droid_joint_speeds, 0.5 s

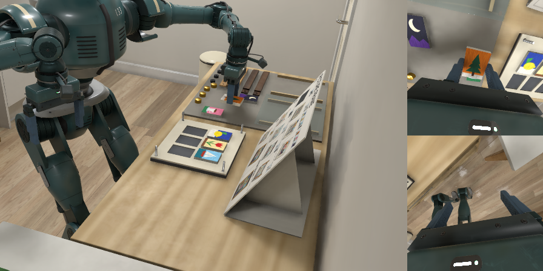R joints 87 76 -69 130 -80 104 -126, 327 -303 975, 0 -1 -100, 0 -100 1, 110. L joints 70 73 -71 118 85 -93 64, 382 329 880, -1 0 -100, 35 -94 0, 49. Torso joints 330. Base. Camera 1136 -782 1504, -53 68 -51, 76 64 7

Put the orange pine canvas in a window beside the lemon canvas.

[0.00, 0.00, 0.00, 0.00, 0.00, 0.00, 0.00, 0.00, 0.05, -0.67, -0.05, 0.11, -0.10, -0.17, 0.79, 0.65, 0.000, 0.000, 0.000, 0.000]
